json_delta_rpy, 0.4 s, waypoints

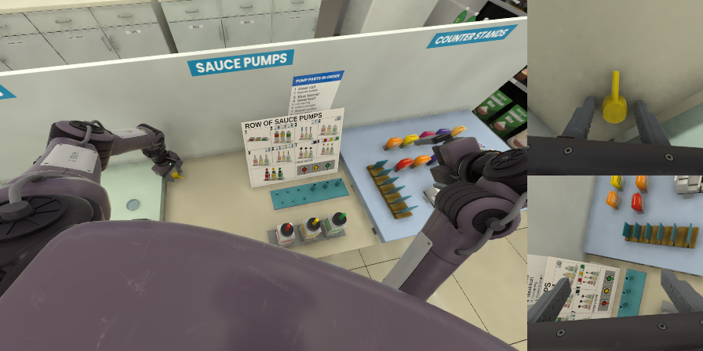R 493 -289 1192, 64 0 -77, -58 -65 -49, 110. L 422 565 796, 0 0 -100, -99 16 0, 48. Base. Camera 118 23 1583, 48 15 -87, 31 -95 0

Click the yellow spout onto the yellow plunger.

{"right": {"position": {"x": 0.2, "y": -0.6, "z": -0.1}}, "left": {"position": {"x": 0.3, "y": 0.1, "z": 1.0}, "rotation": {"roll": 0.2, "pitch": 0.0, "yaw": -0.2}, "grip": 0.12}, "base": {"forward": -0.1, "left": 0.2, "turn_left": 0.0}}
